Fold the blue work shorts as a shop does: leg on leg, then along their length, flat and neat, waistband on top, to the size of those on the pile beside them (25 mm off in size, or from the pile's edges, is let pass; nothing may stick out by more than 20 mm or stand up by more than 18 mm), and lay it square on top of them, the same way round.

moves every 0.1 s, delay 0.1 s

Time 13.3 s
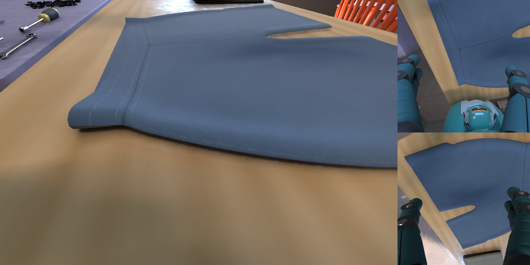C549 R544460291499600500400499510126t500425646i512574647m488574647e615416272 L485459331500600500600500490126t500575645i512426647m488426647e416413303 E505549

hold
B499499502
B496495506
B493489511
B489484516
B486480521
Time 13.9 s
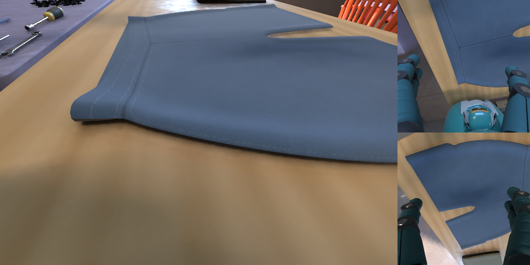C549 R544460291499600500400499510126t500425646i512574647m488574647e615416272 L485459331500600500600500490126t500575645i512426647m488426647e416413303 E505549

B483475526
B480471531
B478468534
B477466536
B477465538
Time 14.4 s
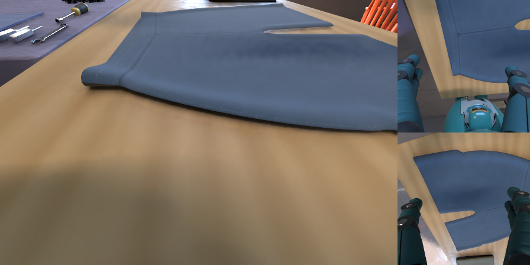C549 R544460291499600500400499510126t500425646i512574647m488574647e615416272 L485459331500600500600500490126t500575645i512426647m488426647e416413303 E505549

B476463539
B476463539
B476464538
B476466537
B478468535
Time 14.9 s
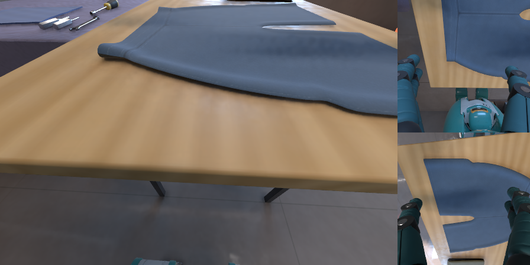C549 R544460291499600500400499510126t500425646i512574647m488574647e614416272 L485459331500600500600500490126t500575645i512426647m488426647e416413306 E505549

B480470532
B482473528
B485478523
B488483518
B492488513
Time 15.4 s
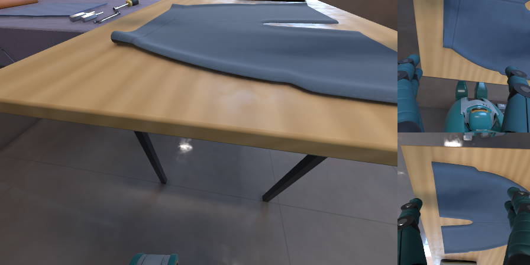C549 R544460291499600500400499510126t500425646i512574647m488574647e615416272 L485459331500600501600500490126t500575645i512426647m488426647e416413303 E505549

B495493508
hold
hold
hold
hold
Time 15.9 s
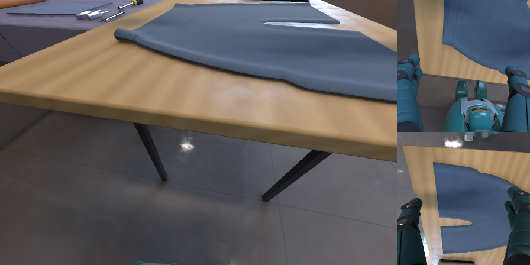C549 R544460291499600500400499510126t500425646i512574647m488574647e615416272 L485459331500600500600500490126t500575645i512426647m488426647e416413303 E505549

hold
hold
hold
hold
B505499502
B517497506
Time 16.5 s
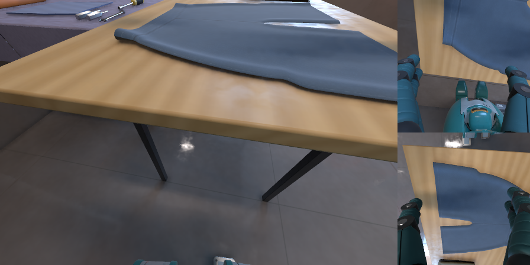C549 R544460291499600500400499510126t500425646i512574647m488574647e615416272 L485459331500600501600500490126t500575645i512426647m488426647e416413303 E505549

B531495512
B544493517
B552491520
B556491522
B555491522
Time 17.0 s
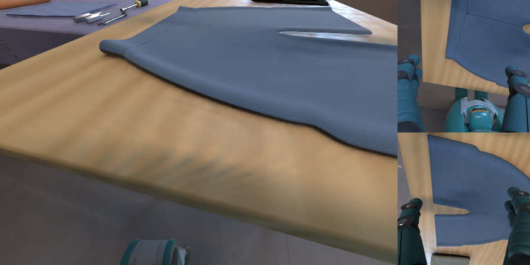C549 R544460291499600500400499510126t500425646i512574647m488574647e614416267 L485459331500600500600500490126t500575645i512426647m488426647e416413300 E505549

B550492520
B541493516
B529495511
B514498506
hold
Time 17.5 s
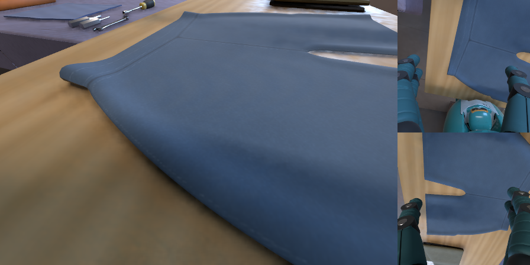C549 R544460291499600500400499510126t500425646i512574647m488574647e614416271 L485459331500600500600500490126t500575645i512426647m488426647e416413302 E505549

hold
hold
hold
hold
hold
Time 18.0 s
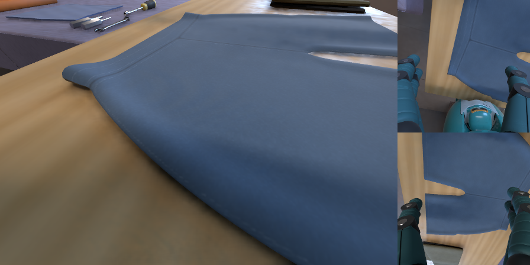C549 R544460291499600500400499510126t500425646i512574647m488574647e615416272 L485459331500600500600500490126t500575645i512426647m488426647e416413303 E505549

hold
R504503505500497500500t500505500i500495500m500495500 L501503503500497500500t500495500i500505500m500505500
R508507512500494500500t500512500i500488500m500488500 L502507507500494500500t500488500i500512500m500512500
R511509515500493500500 L502509509500493500500t500488500i500512500m500512500
R512509516500493500500t500510499i500490499m500490499 L502510510500492500500t500490500i500511500m500511500
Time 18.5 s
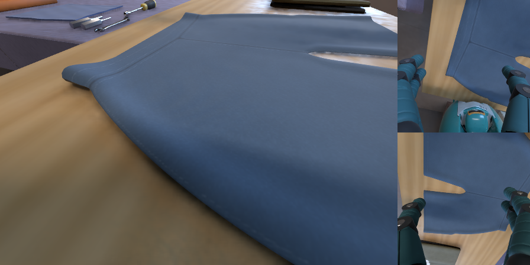C549 R547463295499600500400499502111t500435646i512563647m488563647e616419272 L486461333500600500600500497112t500565646i512436647m488436647e417414304 E505549

R513510518500492500500t500507499i500489499m500489499 L502511510500491500500t500493500i500511500m500511500
R513511520500490500500t500506500i500489500m500489500 L502512511500491500500t500494500i500511500m500511500
R515512521500489500500t500506500i500488500m500488500 L503512512500490500500t500495500i500511500m500511500
R516512522500489500500t500506500i500487500m500487500 L503513513500489500500t500494500i500511500m500511500
R517513524501489500500t500507500i500488500m500488500 L503514514500489500500t500493500i500511500m500511500
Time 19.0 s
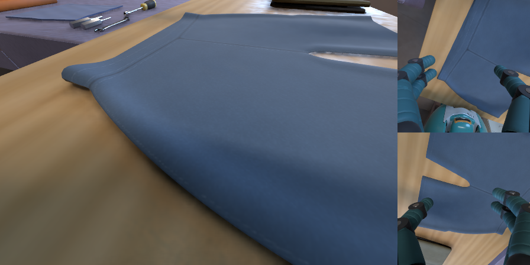C549 R555469306499600499401499484086t500445645i512547647m488547647e620425272 L487468340500600500599500516087t500556646i512452647m488452647e420416306 E505549

R517514525501488500500t500508500i500488500m500488500e503508500 L503515514500488500500t500492500i500511500m500511500
R518515526500488499500t500509500i500488500m500488500e502506501 L503515515500487500500t500491500i500512500m500512500
R518515526500487500500t500509500i500495500m500495500 L503515515500487500500t500491500i500511500m500511500
R519516528501486500500t500509500i500495500m500495500 L504516516501487500500t500491500i500505500m500505500
R520516529501486500500t500509500i500497500m500497500 L504517517501487500500t500492500i500504500m500504500
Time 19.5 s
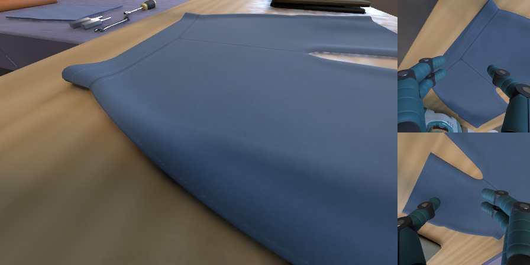C549 R565477321499600500408499460061t500457646i512534647m488534647e621430273 L489476348500600500592500539059t500543646i512467647m488467647e424420310 E505549

R520516528500486500500t500507500i500499500m500499500 L504517517500486500500t500489500
R520516528500487499500t500506499i500494499m500494499 L504517516500486500500t500495499i500507499m500507499
R520517529501486499500t500503500i500498500m500498500 L504517516500486500500i500501500m500501500
R520517530501486500500t500503500i500498500m500498500 L503517517500486500500t500495499i500503499m500503499
R520516529501486500500t500512498i500492499m500492499 L503517517501486500500t500497500i500498500m500498500
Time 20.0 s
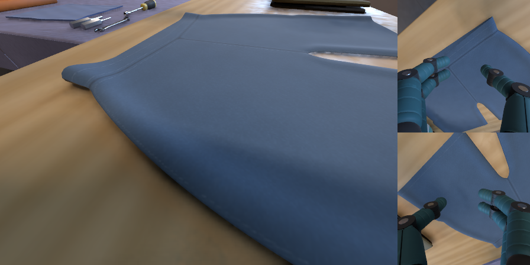C549 R576486337499600499422499438048t500465645i512530646m488530646e620436277 L491486358500600499578501563047t500535645i512471647m488471647e431426313 E505549

R520515528501486500500t500503500i500501500m500501500e494505509 L504516516501486500500
R520515527500487500500 L504516516500487500500e513507503
R519515527500487500500 L504515516500487500500
R518516526501487499500 L503515515500487500500
R517514526501487499500 L503515514500488500500
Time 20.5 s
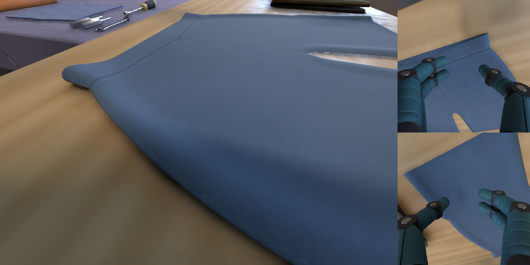C549 R586494351499600499438499421045t500469645i512530646m488530646e616439282 L493494366500600500561500579046t500532645i512469646m488469646e437430315 E505549

R516513524501488500500 L503514514501489500500
R516513523501489500500 L503513513501489500500
R515512522501490500500 L502513512500489500500
R514511520500491500500 L502512512500490500500
R513510518500491499500 L502511510500492500500
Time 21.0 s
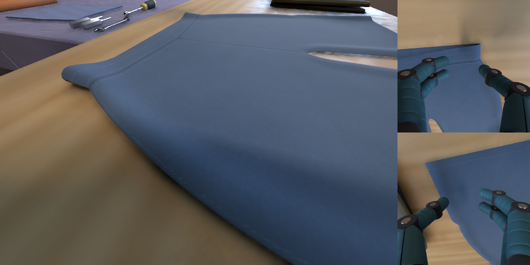C549 R596502365499600499458499409046t500468645i512531646m488531646e608446291 L495502374500600500541500591046t500532645i512469646m488469646e446437317 E505549

R512509517501491499500 L502510509501492500500
R510508516501493500500 L502508509501493500500
R509507513500494500500 L502507507500494500500
R505505508 L501505504
R502501503501499499500
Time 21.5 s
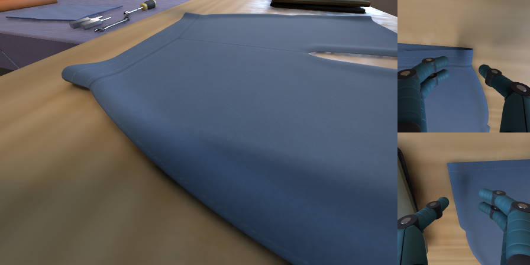C549 R601506372499600499470499405046t500468645i512531646m488531646e598450298 L496506378500600500531500595046t500532645i512469646m488469646e451442318 E505549

hold
hold
R505508499t500504500i500496500m500496500 L502508500t500496500i500504500m500504500
R510516499t500503500i500498500m500498500 L504516500i500503500m500503500
R510518500t500511498i500492499m500492499 L505518500t500488497i500509498m500509498
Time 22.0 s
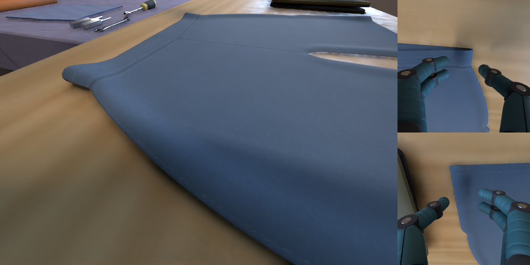C549 R604509372500600500470500405041t500471645i512529646m488529646e600451297 L497510378500600500531500595041t500530645i512472646m488472646e452444318 E505549

R507515500t500502500i500498500m500498500 L504515500t500497500i500502500m500502500
R505513499t500511497i500491498m500491498 L503513500t500490497i500508498m500508498
R504512500t500497501i500501501m500501501 L502512500t500504501i500498501m500498501
R503511500 L501511499t500504501
R501509500 L500509500
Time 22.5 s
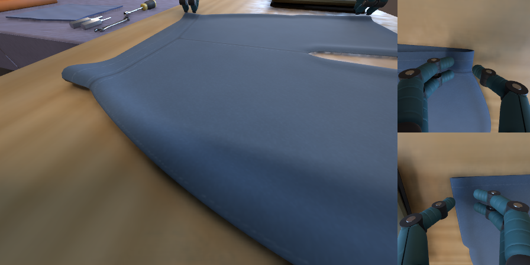C549 R606517372500600500470500405032t500475645i512525646m488525646e600455297 L498517377500600500531500595032t500525644i512476646m488475646e453448318 E505549

R500506500 L500506500
R500505500 L500505500
R500504500 L500504500
hold
L500502500
hold
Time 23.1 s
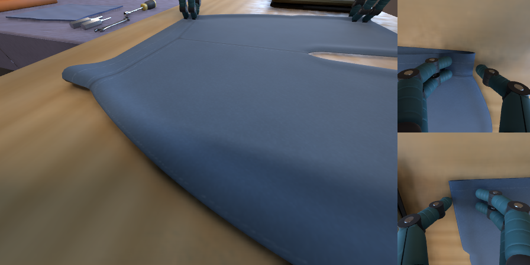C549 R606519372500600500470500405036t500473645i512526647m488526647e599457298 L498519378500600500531500595036t500528645i512474646m488474646e454449318 E505549

hold
R500502499t500504500i500495500m500495500 L500502499t500496500i500504500m500504500
L500502498
R499501498t500504500i500495500m500495500 L499501498t500496500i500504500m500504500
Rt500504500i500495500m500495500 L499501499t500496500i500504500m500504500
R500501499t500504500i500495500m500495500 L500501499t500496500i500504500m500504500
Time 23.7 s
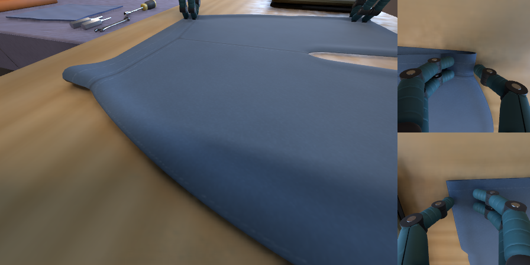C549 R606519371500600500470500405028t500477645i512521647m488522646e601457297 L498519377500600500531500595029t500524645i512478646m488478646e453449318 E505549

R500501498t500504500i500495500m500495500 L499501498t500496500
R500502498t500504500i500495500m500495500 L499501498t500496500i500504500m500504500
R500501498t500504500i500495500m500495500e504496498 Lt500496500m500504500
R500501498t500504500i500495500m500495500 L499501499t500495500i500503501
Rt500504500i500495500m500495500 L499501498t500495500i500504500m500504500
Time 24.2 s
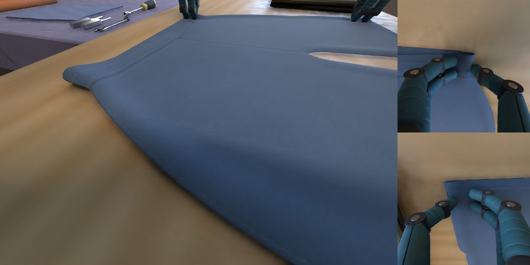C549 R606519370500600500470500405015t500483645i512515647m488515647e603455295 L498519376500600500531500595018t500518645i512483646m488483646e451448319 E505549

R500502499t500504500i500495500m500495500 L499501498t500495500
R500502498t500504500i500494500m500495500 Lt500495500i500504501m500504501
Rt500505500i500494500m500495500 Lt500495500i500504501m500504501
Rt500505500i500494500m500495500 L500501500t500495500
R500502501t500505500i500494499m500494500 Lt500494500i500506500m500506500
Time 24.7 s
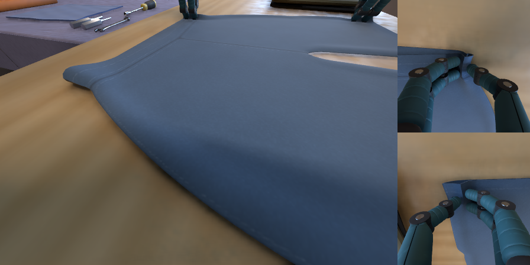C549 R605519369500600500470500405005t500488646i512510647m488510647e604455295 L497519375500600500531500595007t500512646i512487647m488487647e449447319 E505549

Rt500505500i500493499m500494500 Lt500494500i500506500m500506500
Rt500506499i500493499m500493499 Lt500494499i500506499m500506499
Rt500501499i500493499m500493499 Lt500493499i500507499m500507499
Rt500506497i500494497m500494497 Lt500497499i500508499m500508499
Rt500516492i500487494m500488494 Lt500491496i500507497m500507497
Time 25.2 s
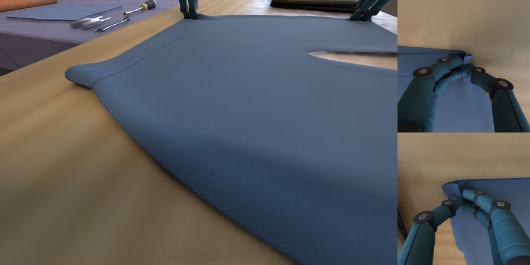C549 R605519369500600500470500405000t500489646i512506648m488505648e604455295 L497519375500600500531500595002t500510647i512490648m488490648e449447319 E505549

R501503501t500525487i500482490m500482490 Lt500481490i500515493m500515493
Rt500526485i500481489m500480489 Lt500472484i500521489m500522489
Ri500482490m500481490 Lt500471483i500522489m500523489
hold
Lm500522489
R501500500 L499501500
R500496499 L499498500
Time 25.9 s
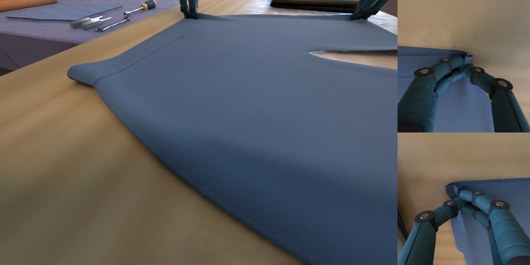C549 R605518369500600500470500405000t500494645i512502645m488504646e604455295 L497518375500600500531500595000t500508646i512492647m488492647e449447319 E505549

R500494498 L499496499
R500492498 L499494498
R499491498 L499493498
R499491498 L498492499i500522489
R500491499 L499492499
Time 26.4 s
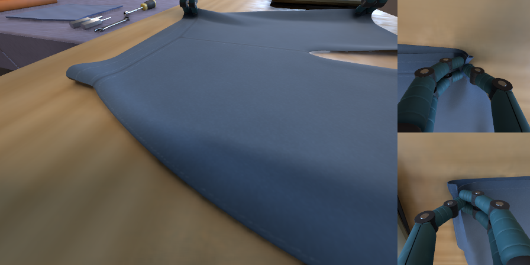C549 R605514368500600500470500405000t500494645i512502645m488503646e606452293 L497515374500600500531500595000t500507646i512492647m488492647e447444318 E505549

R500491499 L499493499
R500494498 L499495499
R500498499
hold
hold
hold
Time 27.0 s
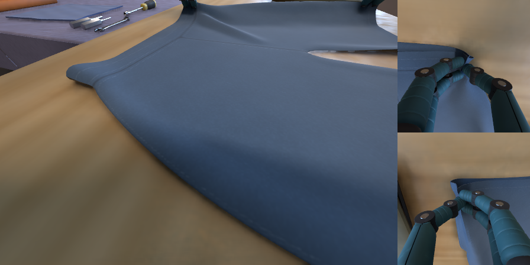C549 R605512367500600500470500405000t500494645i512502645m488503646e607451293 L497513373500600500531500595000t500507646i512493647m488493647e447443318 E505549

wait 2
R499496495 L499498498
R497491490 L499496496501499500500
R496487487 L498493494
R495486485501500500500 L497493493501500500500
R495485483 L498492493
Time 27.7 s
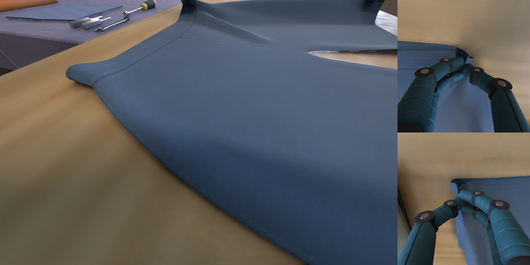C549 R603508363500600501470501405000t500494645i512502645m488503646e613448288 L496511371500600501530499595000t500507646i512493647m488493647e443440318 E505549

R494483482 L498492492
R494482481501500500500 L497491491501500499500
R493481479 L496490491
R493480478e511485483 L497489491
R493479478500500500500 L498490491501500500500
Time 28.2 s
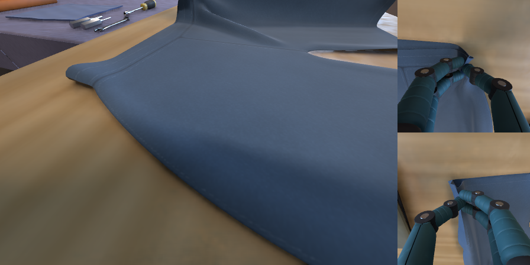C549 R600498352501600503470503405000t500494645i512502645m488503646e621442278 L494506366501600503530497595000t500507646i512493647m488494647e437435316 E505549

R493478478501500500500 L497490490
R492478476501500500500 L496489490501500500500
R492477476 L496488490501500499500
R492478476500500500500 L497489489e491488495
R492478477501500500500 L497489490501500500500
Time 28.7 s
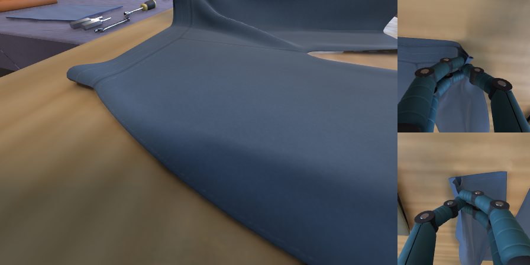C549 R596486339501600505470505405000t500494645i512502645m488503646e626436268 L493501361502600505530495595000t500507646i512493647m488494647e431429314 E505549

R493478477 L497489490501500500500
R493479478500500499500 L497489491501500500500
R493481480500500499500 L497491491501500500500
R494482481501500500500 L497491492
R494482481 L497491492
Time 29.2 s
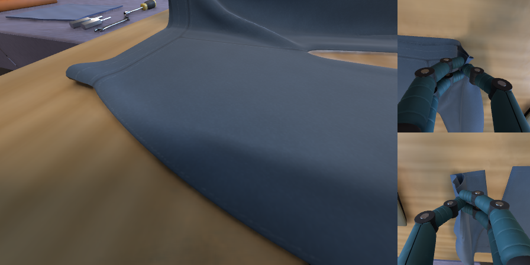C549 R592474327503600507470508405000t500494645i512501645m488503646e629432261 L491495356502600507530493595000t500507646i512493647m488494647e427424312 E505549

R494484483500500500500e502492490 L498492492501500499500
R495486486 L498493494
R496488487500500500500 L498494495
R497489489 L498495495
R498494493500500500500 L499497497
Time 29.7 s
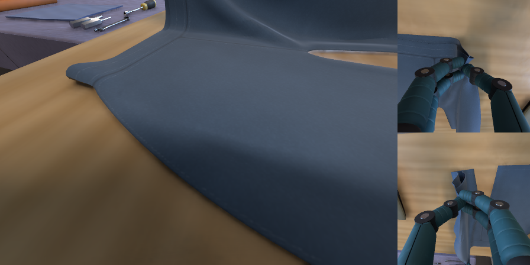C549 R589466319503600508470509405000t500494644i512501645m488503646e630429257 L490491352503600508530491595000t500507646i512493647m488494647e423421310 E505549

hold
hold
hold
B499500500
B493502500
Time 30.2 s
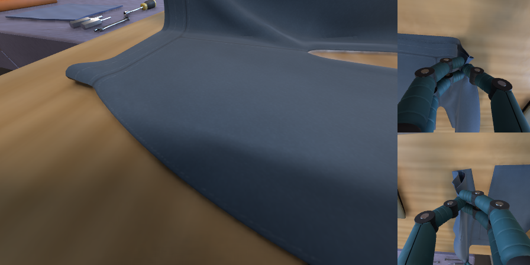C549 R588465318503600508470509405000t500494644i512501645m488503646e630429256 L490490352503600508530492595000t500507646i512493647m488494647e423421310 E505549

B480504500
B466507500
B454510500
B448512500
B449512501
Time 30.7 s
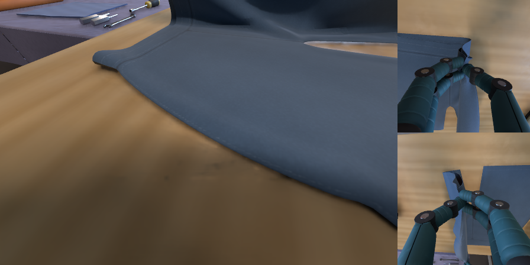C549 R588465318502600508470508405000t500494644i512501645m488503646e629429253 L490490352503600508530492595000t500507646i512493647m488494647e422421307 E505549

B456510501
B468507500
B482504500
hold
hold
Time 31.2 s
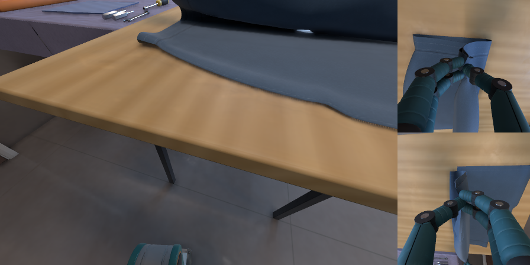C549 R588465318503600509470509405000t500494644i512501645m488503646e630429257 L490490352503600508530491595000t500507646i512493647m488494647e423421310 E505549

hold
hold
hold
hold
hold
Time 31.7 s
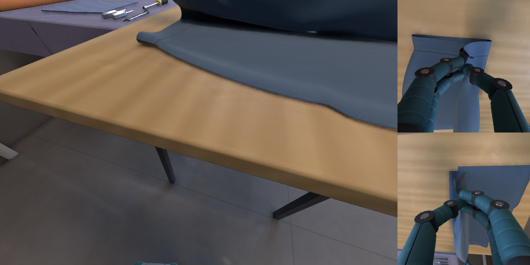C549 R588465318503600508470509405000t500494644i512501645m488503646e630429256 L490490352503600508530491595000t500507646i512493647m488494647e423421310 E505549

hold
hold
hold
hold
hold
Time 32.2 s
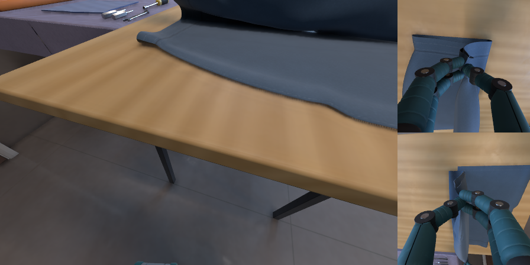C549 R588465318503600508470509405000t500494644i512501645m488503646e630429256 L490490352503600508530492595000t500507646i512493647m488494647e423421310 E505549

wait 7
R500500501 L500500501
R500500503 L499500502 B499501499
R500500505500499500500 L499500503500499500500 B497501497
R499499506 L498500504 B495502496
R499499508500499500500 L498500504 B494503495
R499500510 L498500505500499500500 B493503494
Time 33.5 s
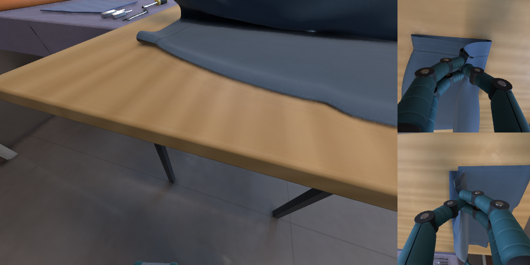C549 R588465320502600508471509405000t500494644i512501645m488503646e629429258 L489490353503600508529492595000t500507646i512493647m488494647e424422310 E505549

R499500512500499500500 L497500508 B492503494
R500500513500498500500 L497500508500498500500 B491504493
R499500514 L497499508 B490505492
R498500516500498500500 L496500510500498500500 B489505491
R498499517 L496500511500498500500 B488505490
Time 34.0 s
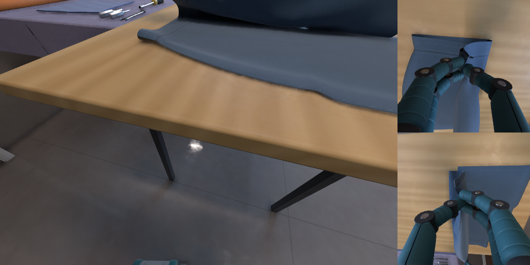C549 R588465328502600508473508404000t500494644i512501645m488503646e626430264 L488490358503600508526492596000t500507646i512493647m488494647e425423310 E505549

R498499518501498500500 L496500511501498500500 B488506490
R498500519501498500500 L495500511501498500500 B487506489
R497500520500498500500 L494500512500498500500 B486506489
R497500520500497500500 L495500512500498500500 B486507488
R498500520e489498514 L496500512500497500500 B486507488
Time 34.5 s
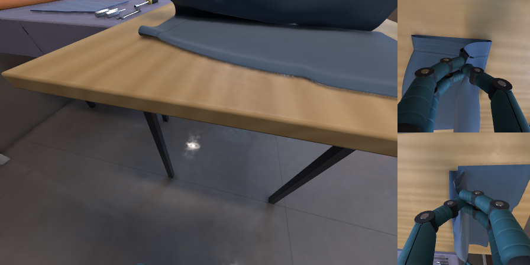C549 R586465338501600508477508403000t500494644i512501645m488503646e621431272 L485490364503600508522492597000t500507646i512493647m488494647e426425312 E505549

R497500522500498499500e488497513 L494500514500497500500 B485507488
R496499521501497499500 L494500513500498501500 B485507488
R496499521501497500500 L494500512501498501500 B485507488
R497499522 L494500513501497500500 B485506488
R496500521500498500500 L494500513500497500500 B485506488
